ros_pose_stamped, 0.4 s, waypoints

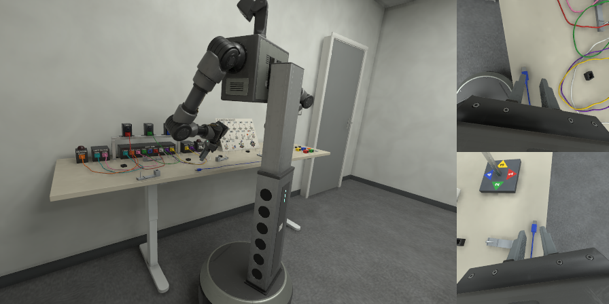R 105 -531 105, -3 -63 -78, -100 5 0, 29. L 337 60 81, 42 27 -87, 74 -65 16, 30. Base. Camera -495 1013 429, 54 -81 -23, -82 -57 6
right_pose: {position: {x: 0.1055, y: -0.5309, z: 0.1046}, orientation: {x: 0.649, y: -0.683, z: 0.232, w: 0.241}}
right_gripper: {position: 0.0288}
left_pose: {position: {x: 0.3366, y: 0.0595, z: 0.0806}, orientation: {x: -0.873, y: -0.415, z: -0.254, w: 0.032}}
left_gripper: {position: 0.0297}
base: {forward: 0.0000, left: 0.0000, turn_left: 0.000}

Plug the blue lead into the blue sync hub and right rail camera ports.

right_pose: {position: {x: 0.1105, y: -0.5589, z: 0.0478}, orientation: {x: 0.614, y: -0.715, z: 0.218, w: 0.254}}
left_pose: {position: {x: 0.3364, y: 0.0624, z: 0.0471}, orientation: {x: -0.859, y: -0.425, z: -0.273, w: 0.087}}
